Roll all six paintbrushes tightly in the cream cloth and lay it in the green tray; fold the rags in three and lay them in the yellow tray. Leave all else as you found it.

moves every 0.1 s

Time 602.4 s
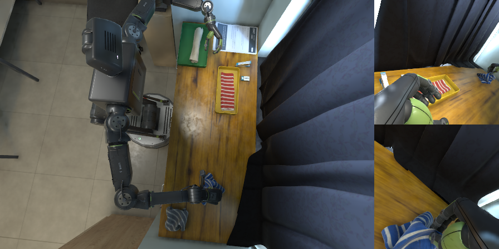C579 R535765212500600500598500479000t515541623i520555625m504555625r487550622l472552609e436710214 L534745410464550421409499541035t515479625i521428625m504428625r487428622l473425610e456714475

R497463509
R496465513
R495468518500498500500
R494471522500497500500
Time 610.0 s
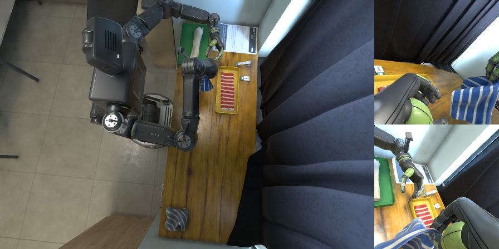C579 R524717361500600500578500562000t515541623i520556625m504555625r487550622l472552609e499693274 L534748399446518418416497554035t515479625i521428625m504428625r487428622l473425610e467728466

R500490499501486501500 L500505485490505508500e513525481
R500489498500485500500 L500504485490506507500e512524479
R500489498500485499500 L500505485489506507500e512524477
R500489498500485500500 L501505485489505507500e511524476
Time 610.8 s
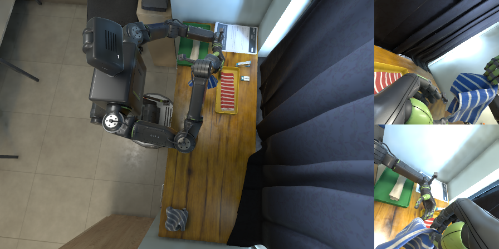C579 R525709361500600499546501589000t515541623i520556625m504554625r487550622l472552609e499694273 L535751388434482428426499568035t515479625i521428625m504428625r487428622l473425610e475747448

R499494499500492500500 L500502492494503503500e506509484
R499495499500494500500 L499501494496502502500e505507487
L499499496498501501500
Ri500487495
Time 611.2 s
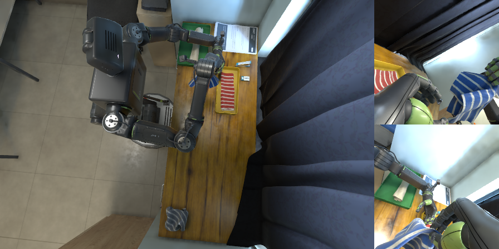C579 R525708361500600499540501592000t515541623i520556625m504554625r487550622l472552609e499694273 L535752386432476430428500570035t515479625i521428625m504428625r487428622l473425610e477750443

hold
hold
hold
L499499499
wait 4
L497498497
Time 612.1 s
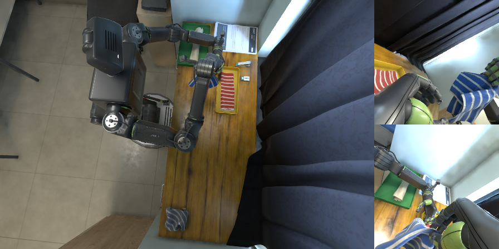C579 R525708361500600499540501592000t516541623i521556626m504554625r487550622l472552609e499694273 L535752386433476430428500569035t515479625i521428625m504428625r487428622l473425610e477750443

L494497495
L492497493e493507500
L490496491e491510499
L487496488e488511499
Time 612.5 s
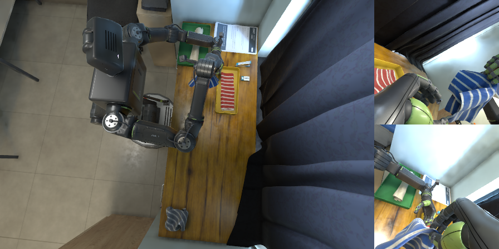C579 R525708361500600499540501592000t516541623i521556626m504554625r487550622l472552609e499694273 L533751384433476430428500569035t515479625i521428625m504428625r487428622l473425610e474753443

L485495486e486511499
L484495486e487510500
L484495486
L485495486500500501500
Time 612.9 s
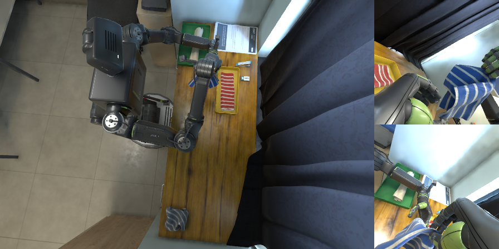C579 R525708361500600499540501592000t516541623i521556626m504554625r487550622l472552609e499694273 L526749378433476430428500569035t515479625i521428625m504428625r487428622l473425610e468757443

L485495486
L486495488
L488496490
L492497492
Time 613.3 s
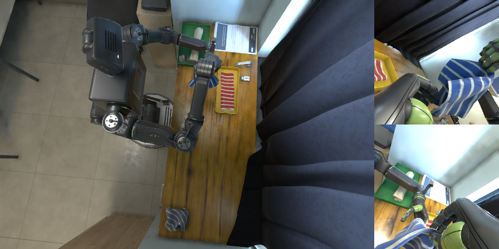C579 R525708361500600499540501592000t516541623i521556626m504554625r487550622l472552609e499694273 L521748372433475430428500570035t515479625i521428625m504428625r487428622l473425610e464759445

L494497494
hold
hold
L499499499
hold
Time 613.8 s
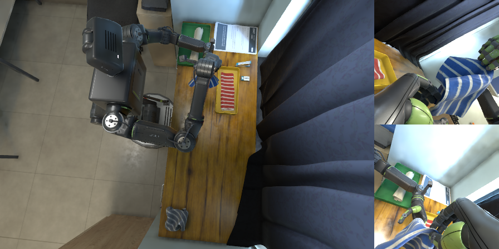C579 R525708361500600499540501592000t516541623i521556626m504554625r487550622l472552609e499694273 L519747371433475430428500569035t515479625i521428625m504428625r487428622l473425610e463759445

hold
hold
hold
L499499498
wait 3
Lt500496499i500501500m500501500r500502500l500502500
Lt500492499i500503500m500502500
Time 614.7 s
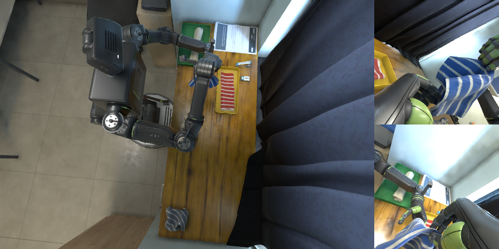C579 R525708361500600499540501592000t516541623i521556626m504554625r487550622l472552609e499694273 L519747371433475430428500569035t515478624i521428625m504428625r487428622l473426610e463759445

Lt500495500i500504500m500505500r500505500l500504500
L499499500501500499500i500504500l500504500
Lt500498500i500509500m500507500r500506500l500509500
Lt500497500i500504500r500506500l500505500
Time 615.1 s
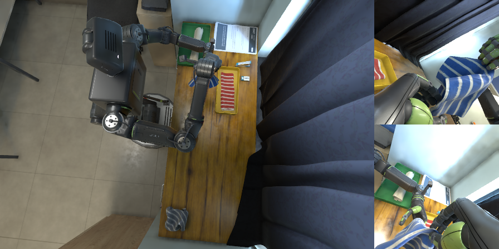C579 R525708361500600499540501592000t516541623i521556626m504554625r487550622l472552609e499694273 L519747371433476430428500569025t515473624i521433625m504433625r487432622l473430610e463759445

Lt500496500i500505500m500505500r500506500l500506499
Li500504500m500505500r500506500l500506499
L499498500t500497500m500505500r500506500
Lt500496500i500505500m500505500r500506500l500505500
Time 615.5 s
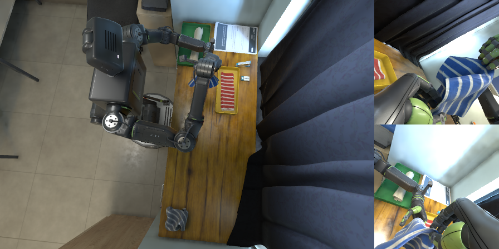C579 R525708361500600499540501592000t516541623i521556626m504554625r487550622l472552609e499694273 L519747371433476430428500569013t515469624i521440625m504440625r487441622l472440609e463759445

Lt500496500i500505500m500505500r500506500l500504500
L499499499t500496500i500505500m500505500r500506500l500504500
Lt500496500i500505500m500505500l500504500
Lt500496500i500505500m500505500r501506500l500504500
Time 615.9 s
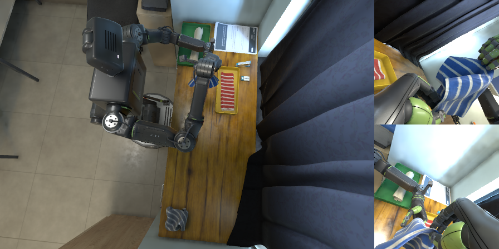C579 R525708361500600499540501592000t516541623i521556625m504554625r487550622l472552609e499694273 L519747371433476430428500569004t515464624i521445625m504446625r487448622l472444609e463759445

Lt500495500i500505500m500505500l500504500
Lt500495500i500506499m500505500l500505500
Lt500494500m500505500
Li499503499m500502499
